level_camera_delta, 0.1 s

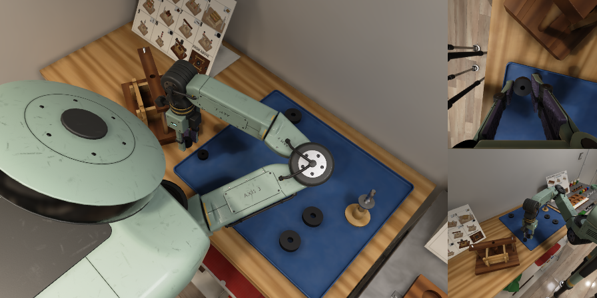R -90 916 672, 1 100 0, 52 0 85, 31. Base. Camera 1046, 2 82 57, 100 -2 0

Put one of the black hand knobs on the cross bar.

R486454519500495500487 B500500500
